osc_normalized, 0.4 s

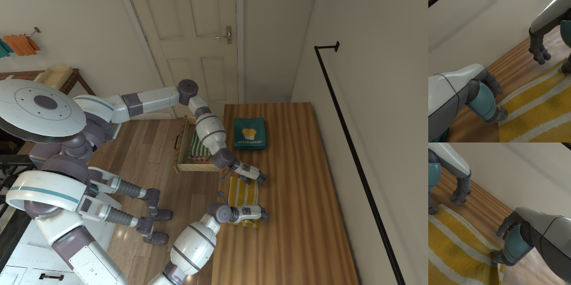R 820 -102 811, 24 3 -97, 96 12 24, 40, tips 21 27 153, 30 88 154, 6 88 154. L 821 81 812, 24 -3 -97, -96 12 -24, 41, tips 21 -27 154, 30 -88 155, 6 -89 154. Base. Camera 764 -411 1886, -14 57 -81, 99 8 -12

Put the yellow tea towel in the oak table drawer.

[0.011, 0.003, 0.045, -0.032, 0.242, -0.001, 0.32, 0.000, 0.000, 0.000, 0.000, 0.000, 0.000, 0.000, 0.006, 0.000, 0.015, -0.002, 0.037, 0.019, 0.183, 0.001, 0.30, -0.001, -0.013, 0.004, 0.000, 0.000, 0.000, 0.000, 0.000, 0.000, 0.000, 0.000, 0.000]
